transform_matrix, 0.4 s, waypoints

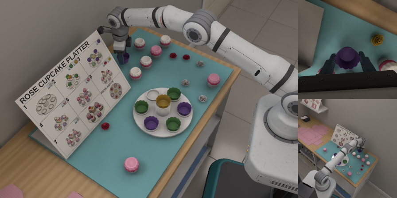R 778 -183 67, -1 -1 -100, 21 -98 1, 57. Camera 325 736 1096, 20 -56 -80, -95 -32 -1
matrix: 0.978 0.208 -0.006 0.778 0.208 -0.978 -0.009 -0.183 -0.008 0.007 -1.000 0.067; gripper: 0.057

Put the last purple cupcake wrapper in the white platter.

matrix: 0.978 0.207 -0.008 0.713 0.207 -0.978 -0.008 -0.157 -0.010 0.006 -1.000 0.115; gripper: 0.052
